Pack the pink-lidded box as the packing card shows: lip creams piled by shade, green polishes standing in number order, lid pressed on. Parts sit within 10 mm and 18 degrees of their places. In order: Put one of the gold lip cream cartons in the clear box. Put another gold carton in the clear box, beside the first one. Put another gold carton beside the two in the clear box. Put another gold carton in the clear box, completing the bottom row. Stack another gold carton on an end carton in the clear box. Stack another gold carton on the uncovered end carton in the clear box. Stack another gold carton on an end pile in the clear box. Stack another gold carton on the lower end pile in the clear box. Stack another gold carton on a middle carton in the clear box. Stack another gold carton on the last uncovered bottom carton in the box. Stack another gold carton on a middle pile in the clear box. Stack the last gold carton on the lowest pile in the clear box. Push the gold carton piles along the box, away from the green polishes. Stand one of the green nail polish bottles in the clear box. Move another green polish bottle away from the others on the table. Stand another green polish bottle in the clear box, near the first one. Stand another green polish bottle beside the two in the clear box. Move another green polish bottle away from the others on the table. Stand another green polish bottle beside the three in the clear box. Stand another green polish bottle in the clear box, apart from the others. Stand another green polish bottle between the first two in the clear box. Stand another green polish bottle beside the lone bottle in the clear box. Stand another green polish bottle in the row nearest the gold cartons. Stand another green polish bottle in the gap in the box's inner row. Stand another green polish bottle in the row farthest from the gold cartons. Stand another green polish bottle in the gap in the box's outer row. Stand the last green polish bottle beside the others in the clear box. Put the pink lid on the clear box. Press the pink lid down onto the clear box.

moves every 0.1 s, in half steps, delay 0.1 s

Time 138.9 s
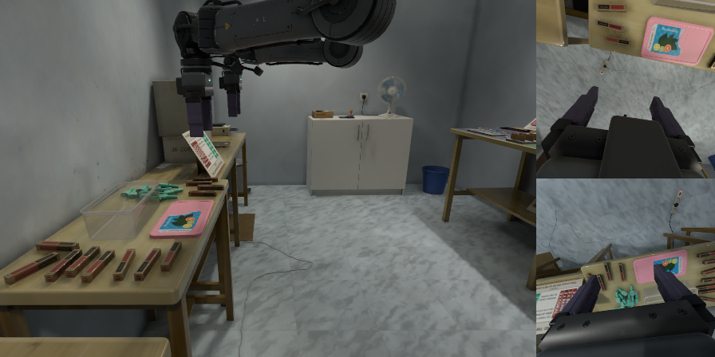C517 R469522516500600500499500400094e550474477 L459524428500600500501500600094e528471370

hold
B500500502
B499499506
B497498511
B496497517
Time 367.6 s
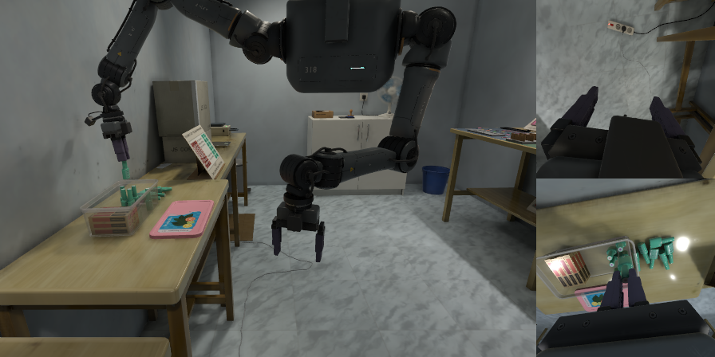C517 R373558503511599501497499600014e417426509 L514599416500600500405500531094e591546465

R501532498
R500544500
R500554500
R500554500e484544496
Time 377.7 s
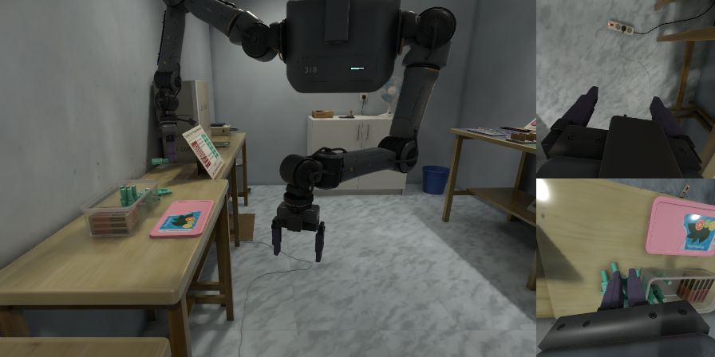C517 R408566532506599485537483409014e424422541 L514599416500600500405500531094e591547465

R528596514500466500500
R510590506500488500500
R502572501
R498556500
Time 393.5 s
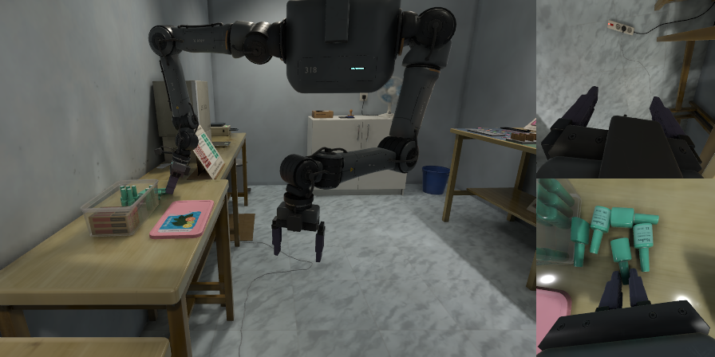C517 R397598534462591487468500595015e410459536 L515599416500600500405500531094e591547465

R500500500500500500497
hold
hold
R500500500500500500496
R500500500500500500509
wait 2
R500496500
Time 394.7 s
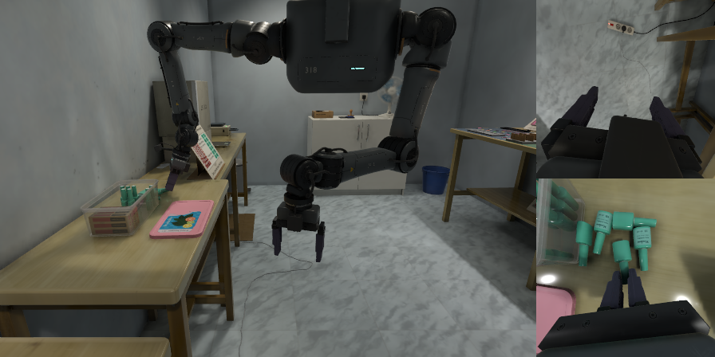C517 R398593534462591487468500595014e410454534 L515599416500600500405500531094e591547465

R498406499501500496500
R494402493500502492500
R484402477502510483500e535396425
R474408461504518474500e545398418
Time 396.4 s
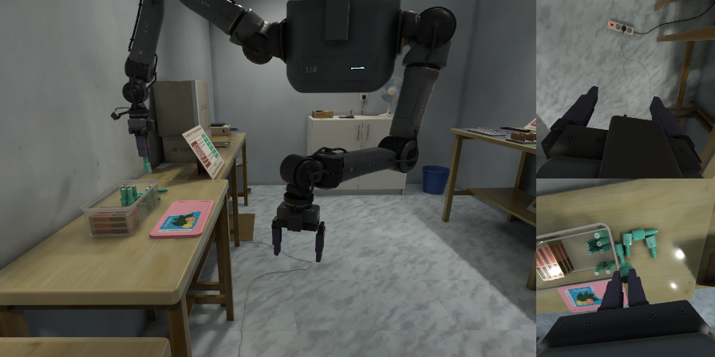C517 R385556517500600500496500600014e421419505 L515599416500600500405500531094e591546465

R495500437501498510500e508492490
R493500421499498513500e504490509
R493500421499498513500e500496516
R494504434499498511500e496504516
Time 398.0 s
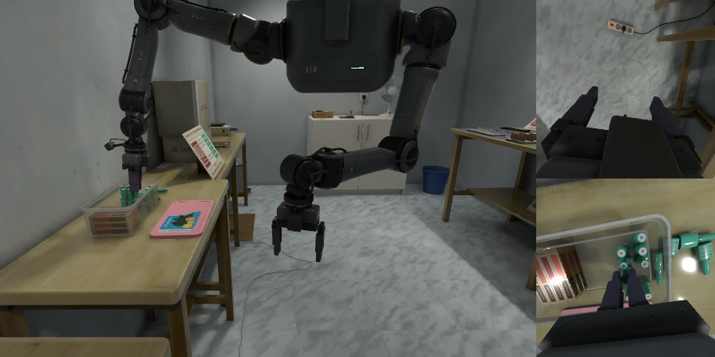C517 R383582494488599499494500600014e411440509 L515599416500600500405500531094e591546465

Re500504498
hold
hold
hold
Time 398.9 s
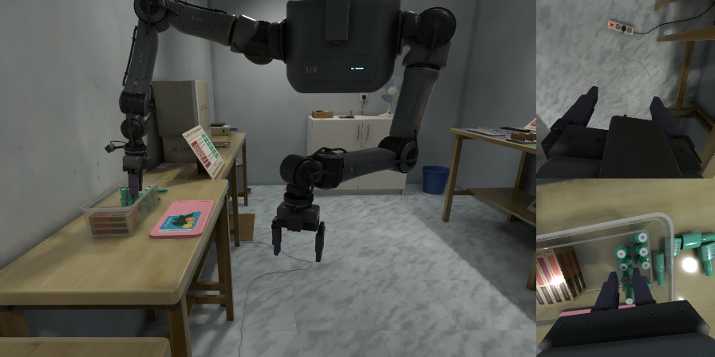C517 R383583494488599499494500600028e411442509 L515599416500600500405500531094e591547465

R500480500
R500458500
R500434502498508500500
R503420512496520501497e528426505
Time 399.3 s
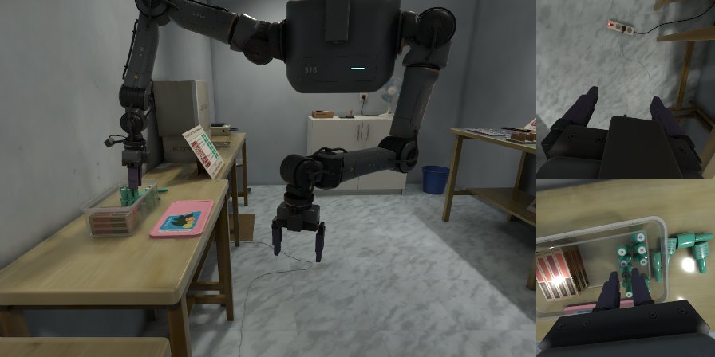C517 R383577494487599499495500600023e412437509 L515599416500600500405500531094e591547465

R508442531491552504500e523444527
R512474548485584506500e513472550
R517496558481598505496e505492559
R517504558479600505500e502500555
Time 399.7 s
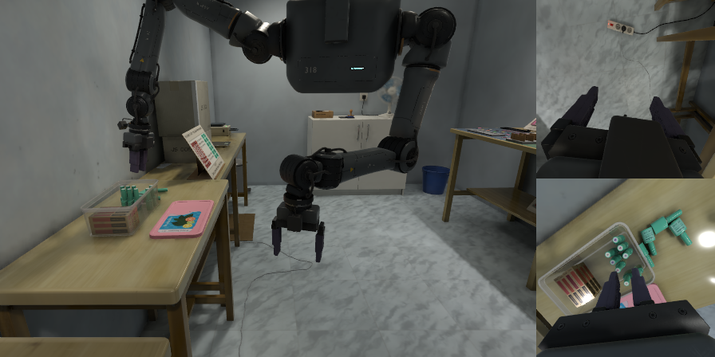C517 R385566502483599497541510591023e417426515 L515599416500600500405500531094e591547465

R516508556479598505500e503504551
R514508556477598506500e503504545
R516510556474598504500e504506542
R516510556472598505500e504506540
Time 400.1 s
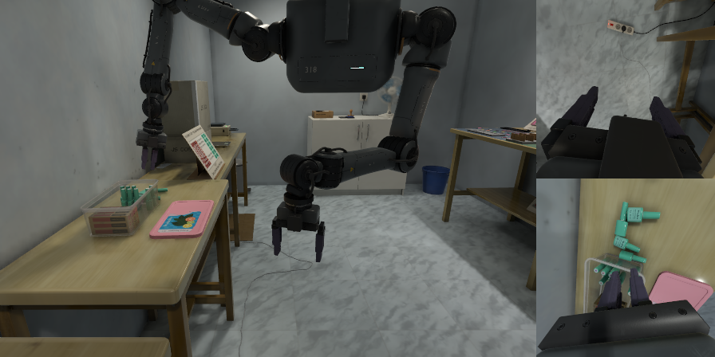C517 R389568515476597496591524535019e418426527 L515599416500600500405500531094e591546465

R514510556470596505500e503510536
R515514558468596504500e501514535
R514520556466596503500
R516526556464594503500
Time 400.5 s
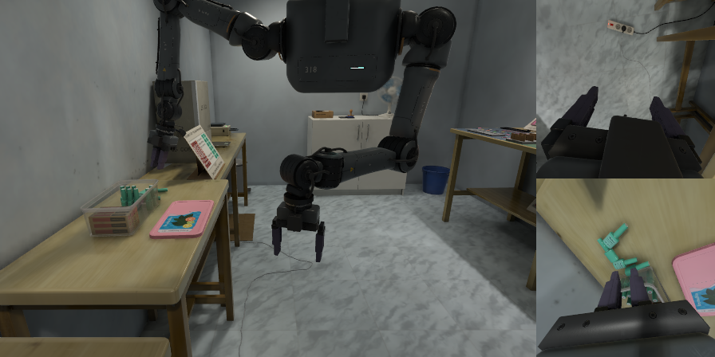C517 R392570527469595494587526458019e418428535 L515599416500600500405500531094e591546465

R516530554464590503500
R513532550465584501500
R510528541471568501500
R508520531478550502500
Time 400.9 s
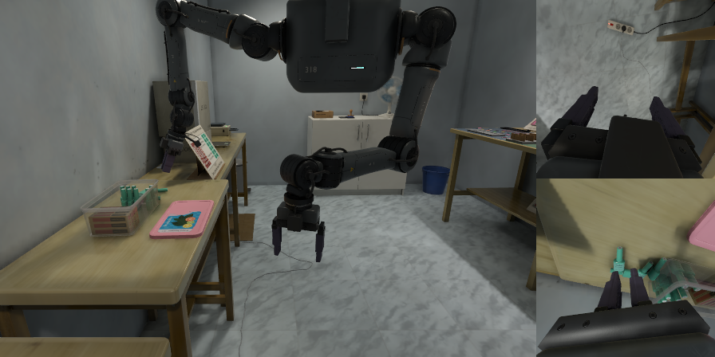C517 R395577539462592491541508409019e417435542 L515599416500600500405500531094e591546465

R504512517488530501500
R502506508494512500500
hold
R500500502500500500500
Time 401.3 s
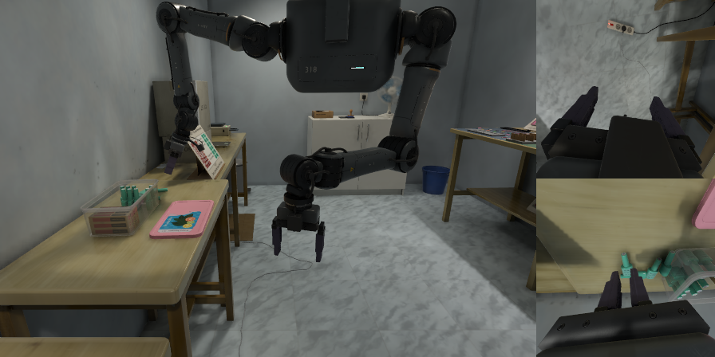C517 R396579542460591491522500403019e416440544 L515599416500600500405500531094e591546465

hold
hold
hold
R498512499
R495526497
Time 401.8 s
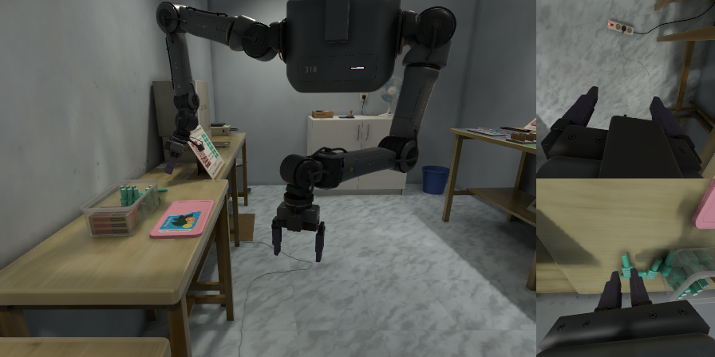C517 R396580542460591491522500403019e416440544 L515599416500600500405500531094e591546465

R491542498
R489552499
R487548497
R487538497
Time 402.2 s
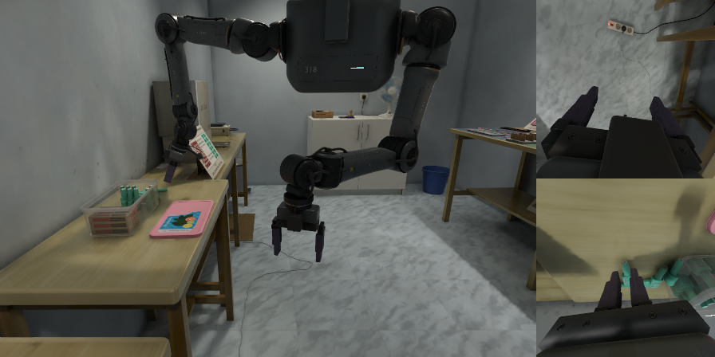C517 R394590542460591491523500403019e414448544 L515599416500600500405500531094e591546465

R487532497
R489528497
R491520498
R494512500
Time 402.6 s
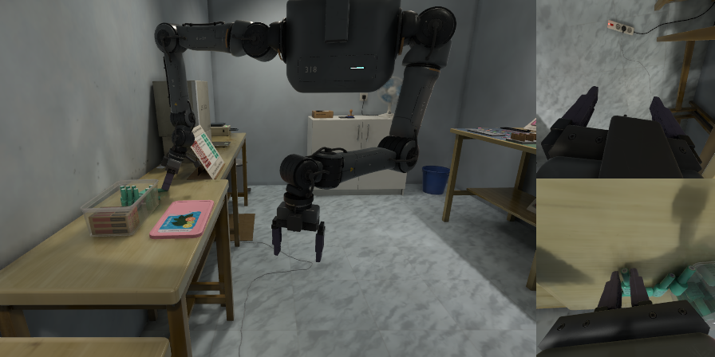C517 R392596541460591491522500403019e413456544 L515599416500600500405500531094e591546465

R498506499
R500502498
hold
hold
R500500500500500500497
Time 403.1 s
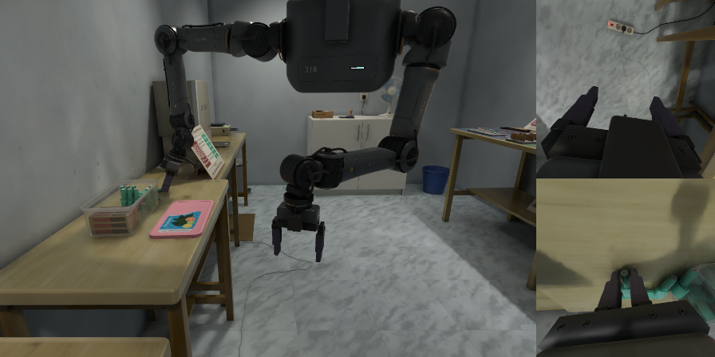C517 R391598541460591491522500403019e413458544 L515599416500600500405500531094e591546465

R500500500500500500496
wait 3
R500500500500500500497
hold
hold
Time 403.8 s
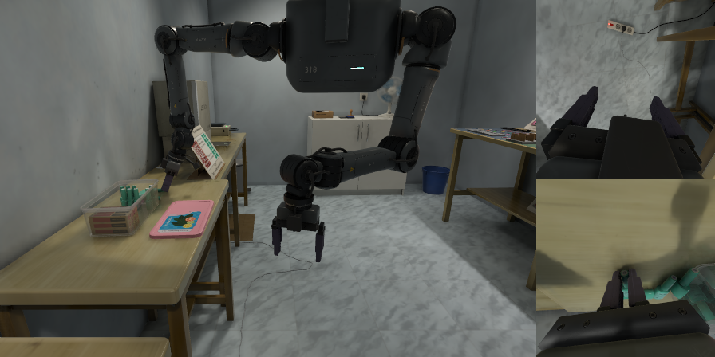C517 R391598541460591491522500403014e413458544 L515599416500600500405500531094e591546465

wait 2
R500500500500500500496
R500500500500500500509
R500496500
R500480500
R498460500
R498438500501500498500
R500420500501500496500
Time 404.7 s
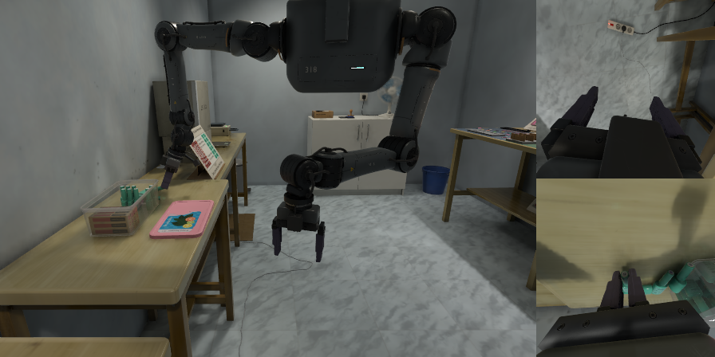C517 R391593541460591491522500403014e413453544 L515599416500600500405500531094e591546465

R500410498503494495500
R499408496507484496500
R499422488517456496500
R498442478530426495500
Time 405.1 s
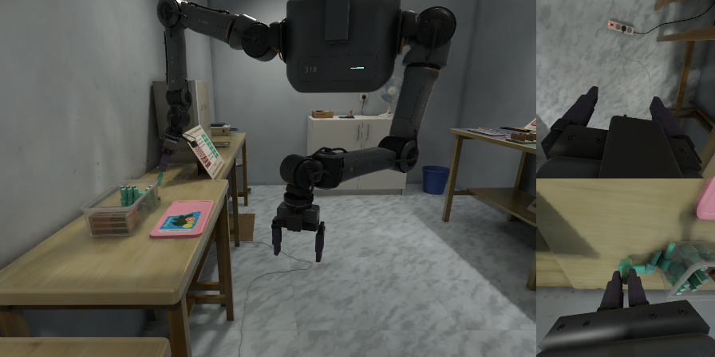C517 R391574540463593492528503404014e419433543 L515599416500600500405500531094e591546465

R497458472533412494500e512454456
R497466472533406494500e506464451
R497472472529402493500e505472455
R497476472527402493500e503476456
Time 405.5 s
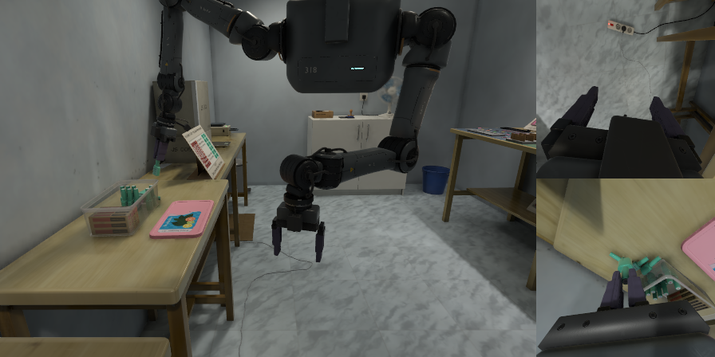C517 R390563535472596494579519442014e422422535 L515599416500600500405500531094e591547465

R497480472525402494500e502482452
R497482472525400492500
R497486472521400493500
R497488472518400491500
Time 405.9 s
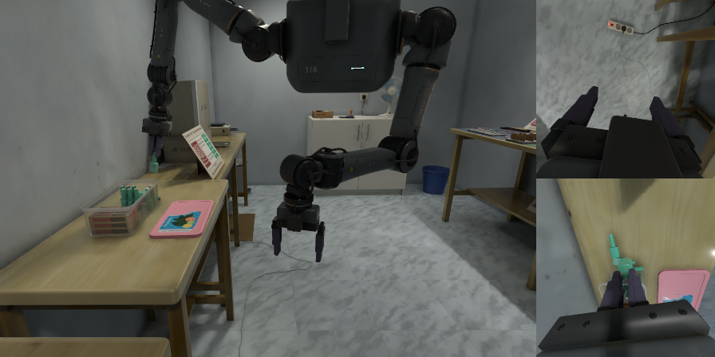C517 R390559529482598496597518517014e422417524 L515599416500600500405500531094e591546465

R497490472516398490500e498498445
R497492472514398490500e498502443
R497496472510402491500e499506449
R498498474508410490500e499508455
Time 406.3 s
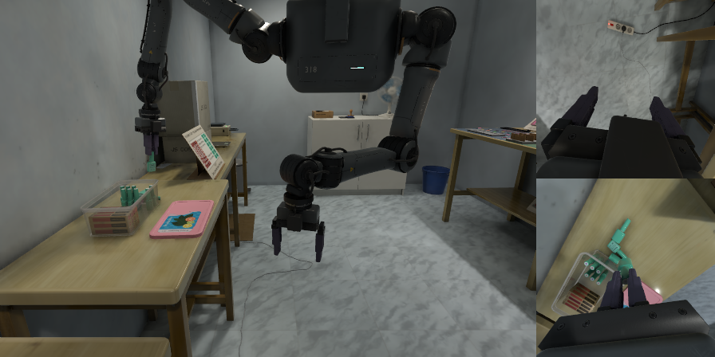C517 R389556523492600498557506582014e422416513 L514599416500600500405500531094e591546465

R499498480504426491500e499508463
R498498484502446493500
R500500492501468496500
R499500496500484498500
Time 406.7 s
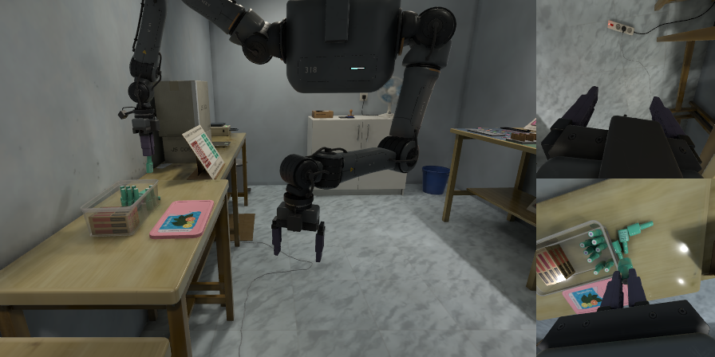C517 R389556518499600500503500600014e422418504 L514599416500600500405500531094e591547465

R500500500500494500500
R500500500
hold
hold
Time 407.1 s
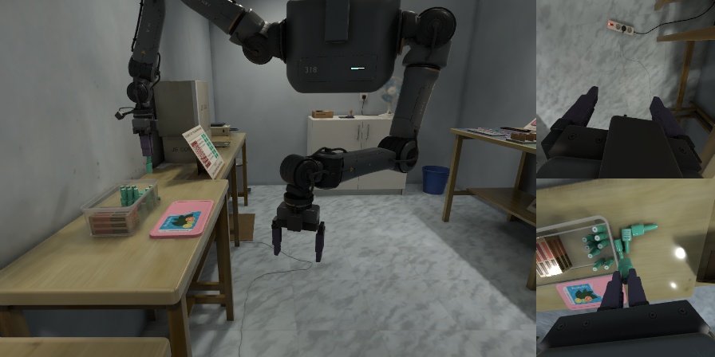C517 R389556517500600500496500600014e422418503 L515599416500600500405500531094e591547465

hold
R499500482500500498500
R498500461501502496500
R499500438503504495500e502498493
R499502422500504494500e499500504
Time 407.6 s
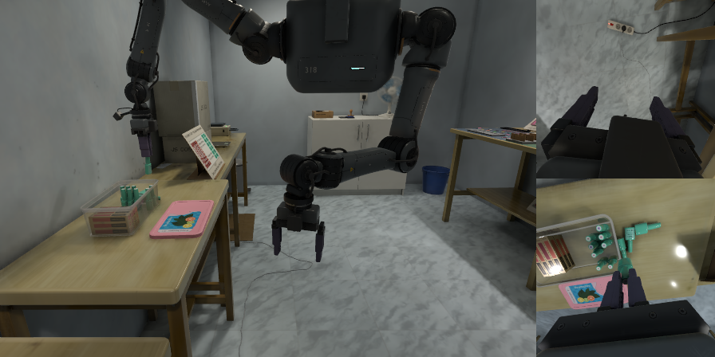C517 R389556513501600500496500600014e422418502 L515599416500600500405500531094e591547465

R498504420500502494500e493506514
R499506432500502494500e492512508
R497514457e489518499
R499528482
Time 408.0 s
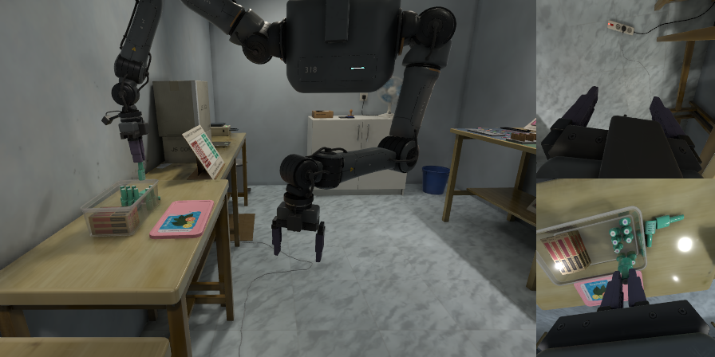C517 R388557497506600501499499600014e421420504 L515599416500600500405500531094e591546465

R501542496
R500550500
R498554500
R500558500
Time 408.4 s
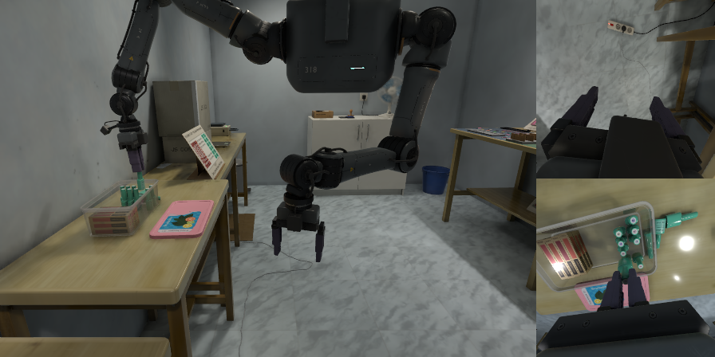C517 R388566494507600501499499600014e417427504 L515599416500600500405500531094e591546465

R500554500
R500546500e484542496
R500540500e488536495
R500534500
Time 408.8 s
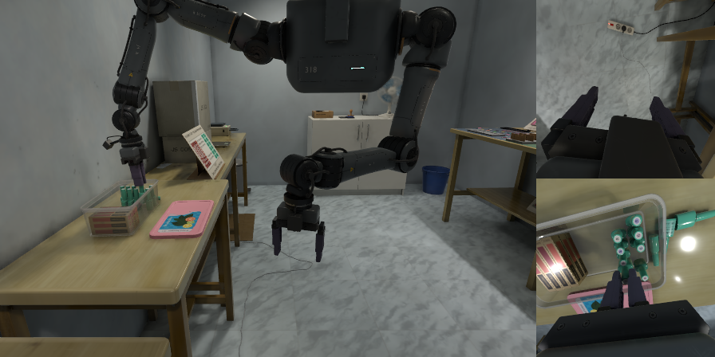C517 R388578494507600501499499600014e413437504 L515599416500600500405500531094e591546465

R500524500
R500512500
R500504500
hold
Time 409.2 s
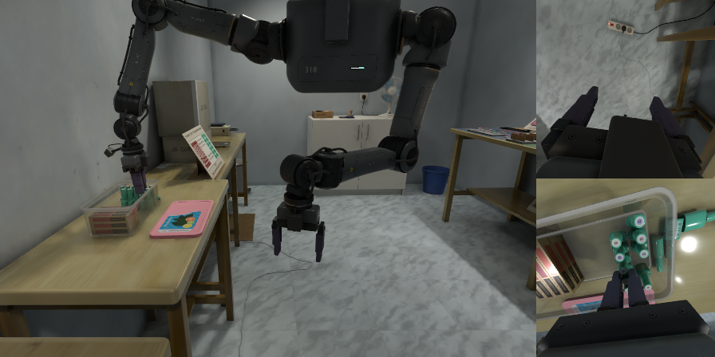C517 R388583494507600501499499600014e411442504 L515599416500600500405500531094e591546465

hold
R500502500500500500514
R500502500500500500506
hold
hold
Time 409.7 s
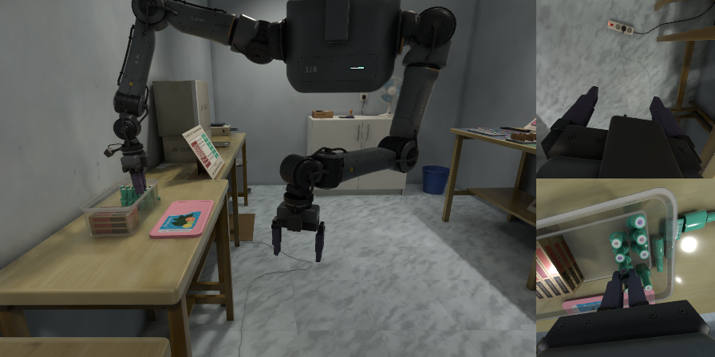C517 R388583494506600501499500600014e411442504 L514599416500600500405500531094e591546465

R500498502
R500482502500500500497
R500460500
R498434500500498500500
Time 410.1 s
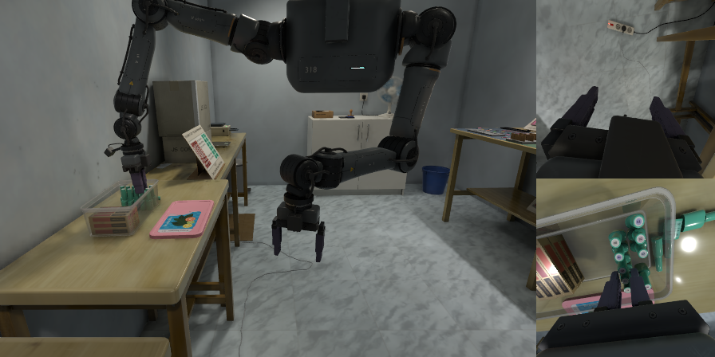C517 R388582495506600501499500600020e412441504 L515599416500600500405500531094e591546465

R497422511498490499500e527430499
R485444547486458501497e518452516
R474474585477426506497e504484532
R469498605471410509500e488516544
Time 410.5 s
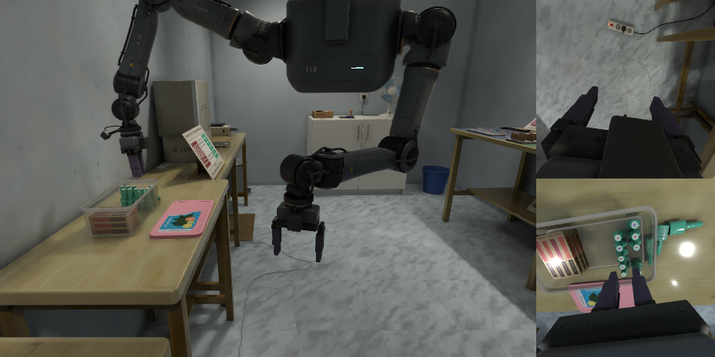C517 R387568499506600497484504599025e416429506 L514599415500600500405500531094e591546465

R466510610469404514500e479542555
R467522607470404520500e475562564
R469528605471408524500e476578570
R472536600474416527497
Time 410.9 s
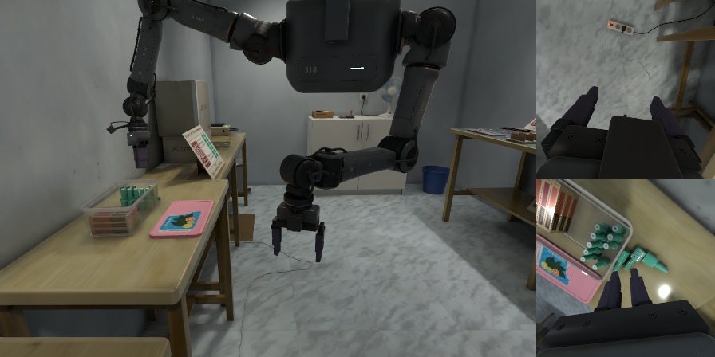C517 R379569522504597478423517562022e412436517 L514599416500600500405500531094e591546465

R474542591476424529500
R479536571481438523500
R484528551486456518496
R488516528491476513500
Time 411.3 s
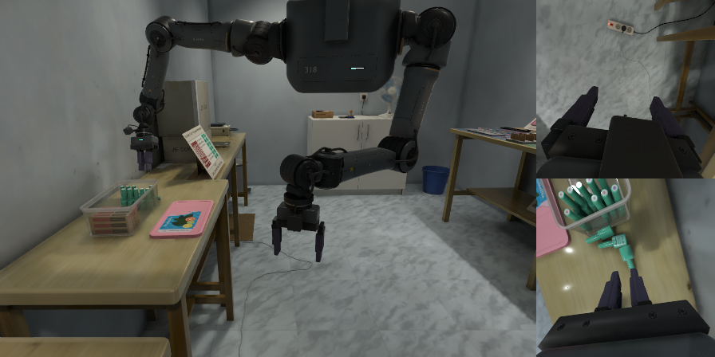C517 R374577542503593463400506507019e410456534 L515599416500600500405500531094e591546465

R495508512496490507500
R499502502499496502500
R498500500
hold
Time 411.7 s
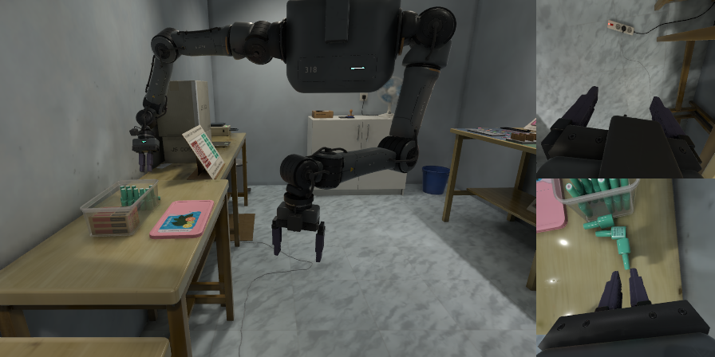C517 R372579546503591459400500494018e411462539 L515599416500600500405500531094e591546465

R500502500500500500503
hold
hold
hold
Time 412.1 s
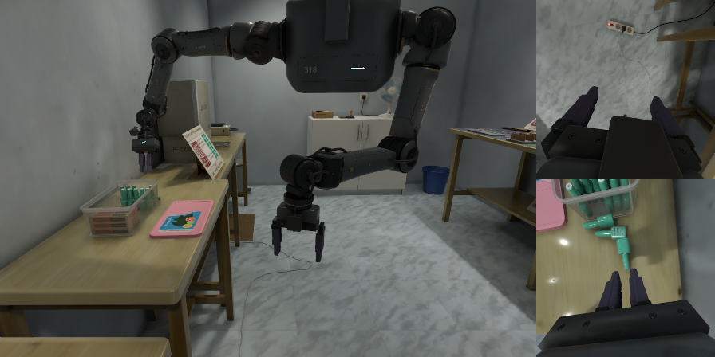C517 R372580546503591459400500494018e411463539 L515599416500600500405500531094e591546465

hold
hold
R501512498
R500526494
R501542489
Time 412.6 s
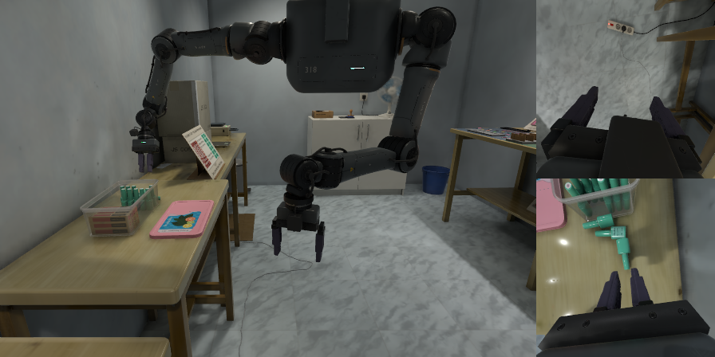C517 R372580545503591459400500494021e411463539 L514599416500600500405500531094e591546465

R500550485
R500546485
R501538487
R499532488
